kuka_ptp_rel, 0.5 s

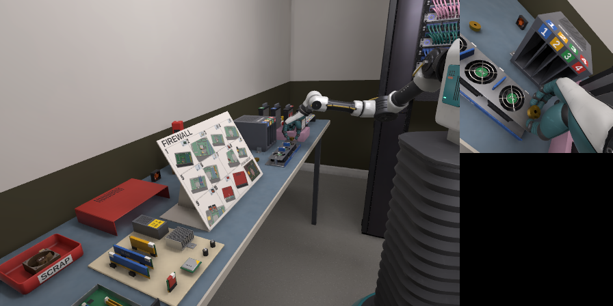R joints 10 52 90 44 -64 11, 481 -536 54, -1 -1 -100, 98 -17 -1, 25, tips 15 26 124, 24 66 125, 6 67 125, -10 40 66, -21 39 59. Torso joints 395. Base. Camera 563 854 479, 17 -92 -34, -99 -16 -6

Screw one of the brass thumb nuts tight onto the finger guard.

PTP_REL {A1 5.31, A2 1.47, A3 -7.54, A4 17.29, A5 -2.97, A6 -28.57}
GRIP(14.4)
SET_thumb({thumb_x 0.2, thumb_y 8.7, thumb_z -1.8})
SET_index({index_x -0.9, index_y -3.8, index_z -0.8})
SET_middle({middle_x -0.1, middle_y -4.1, middle_z -1.7})
SET_ring({ring_x 0.0, ring_y -0.1, ring_z -2.1})
SET_little({little_x -0.3, little_y 0.0, little_z -1.0})
